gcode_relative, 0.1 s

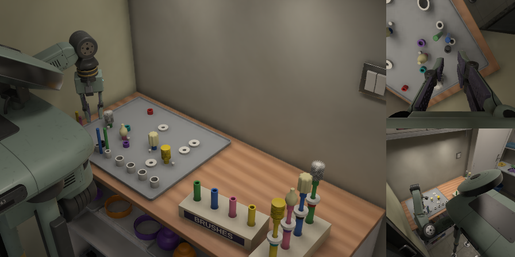R 521 268 139, 0 0 -100, -79 61 0, 26. Base. Camera -240 -874 993, 60 56 -57, 67 -74 -2

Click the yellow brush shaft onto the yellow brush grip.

G91 G1 X-0.3 Y21.4 Z0.4 A0.1 B0.1 C0.7 S25.6
